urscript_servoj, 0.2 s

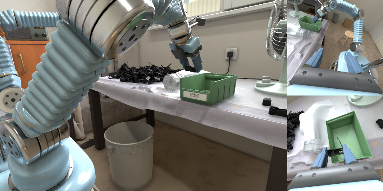R joints 72 30 97 98 118 -59 37, 579 -303 758, 64 9 -77, -4 -99 -14, 47. L joints -21 -13 -13 103 38 84 102, 340 116 893, 1 -87 -49, -100 -5 8, 73. Torso joints 202. Camera 21 -657 817, 63 73 -25, 75 -66 -4
servoj([1.2524, 0.5186, 1.6919, 1.7105, 2.0530, -1.0211, 0.6399]) # right
rq_move(127) # right
servoj([-0.3722, -0.2265, -0.2299, 1.7978, 0.6572, 1.4629, 1.7742]) # left
rq_move(57) # left
set_torso([0.202])

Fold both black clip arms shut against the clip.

servoj([1.1835, 0.4913, 1.7248, 1.6713, 2.1981, -1.1052, 0.7507]) # right
rq_move(153) # right
servoj([-0.3445, -0.1540, -0.2926, 1.8253, 0.7307, 1.4562, 1.7145]) # left
rq_move(64) # left
